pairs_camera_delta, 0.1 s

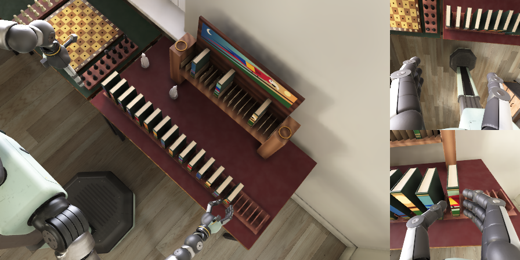R 131 346 1393, 59 -51 63, 74 65 -17, 31, tips 0 -25 145, 23 24 146, 0 24 147, -23 24 146. L -473 -217 1138, -6 30 95, 74 65 -16, 126, tips 0 76 145, 23 -74 147, 0 -74 147, -23 -74 147. Base. Camera 1552, 6 -30 -95

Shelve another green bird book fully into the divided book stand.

R: position x=+3 y=-3 z=+2 grip=+1 thumb thumb_x=+0 thumb_y=+0 thumb_z=+0 index index_x=+0 index_y=+0 index_z=+0 middle middle_x=+0 middle_y=+0 middle_z=+0 ring ring_x=+0 ring_y=-1 ring_z=+0 | L: position x=+0 y=+0 z=+0 | base forward=+0 left=+0 turn_left=+0.0
